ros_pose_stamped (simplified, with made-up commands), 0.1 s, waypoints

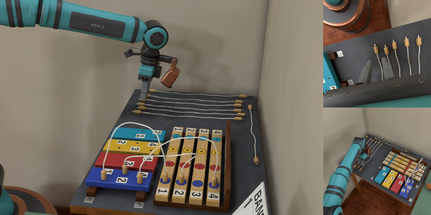R 642 -142 82, -13 11 -99, 65 76 0, 27. Base. Camera 45 -1278 642, 46 78 -43, 86 -51 0
pose: {position: {x: 0.6422, y: -0.1418, z: 0.0820}, orientation: {x: -0.344, y: -0.935, z: -0.028, w: 0.079}}
gripper: {position: 0.0266}
base: {forward: 0.0000, left: 0.0000, turn_left: 0.000}

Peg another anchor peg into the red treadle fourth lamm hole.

pose: {position: {x: 0.6425, y: -0.1411, z: 0.0802}, orientation: {x: -0.346, y: -0.934, z: -0.029, w: 0.079}}
base: {forward: 0.0003, left: 0.0002, turn_left: -0.001}
